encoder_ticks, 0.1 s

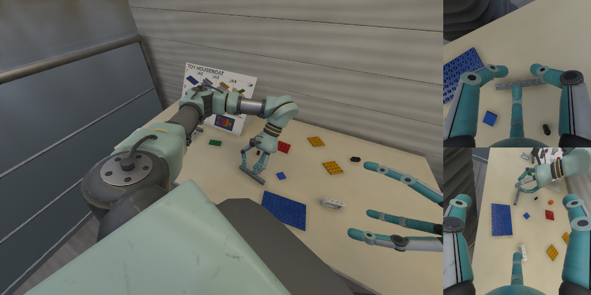R joints 53 41 -32 126 -104 93 -135, 386 -62 259, -4 82 -56, 100 3 -2, 142, tips 0 -82 147, 71 41 147, -71 41 147. L joints 75 43 -81 99 -122 132 127, 383 221 87, -52 -5 -85, -39 90 18, 38, tips 0 32 146, 21 -12 146, -21 -12 146. Torso joints 283. Base. Camera 78 59 576, 44 49 -75, 75 -67 0
2655,2519,1681,3482,866,3102,512,142,0,-82,147,71,41,147,-71,41,147,2899,2539,1123,3177,664,3550,3488,38,0,32,146,21,-12,146,-21,-12,146,283,0,0,2048

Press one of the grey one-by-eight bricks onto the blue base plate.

2655,2519,1681,3482,866,3102,512,142,0,-82,147,71,41,147,-71,41,147,2906,2549,1116,3208,665,3510,3390,32,0,26,146,18,-10,145,-18,-10,145,283,0,0,2048
